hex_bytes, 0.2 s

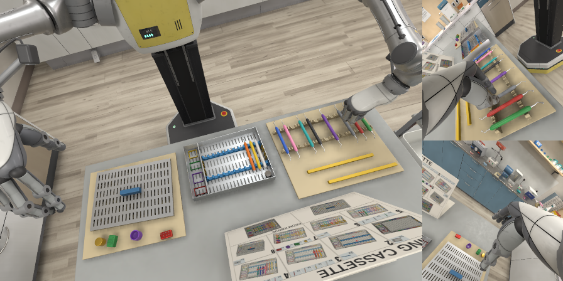R -328 326 136, 0 100 0, 21 0 -98, 104, tips 9 -10 133, 25 112 135, 7 113 135, -11 113 131. L 381 661 424, 9 100 2, 97 -9 22, 0, tips 17 -39 135, 17 -62 136, 7 -48 80, -11 -44 71. Base. Camera 721, -13 87 48, 99 15 0

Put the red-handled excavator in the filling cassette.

8058007FF80080080000080080080080080080080080080080080080080F8E782D818804800FBD800800800800800800800800800800800800800800800
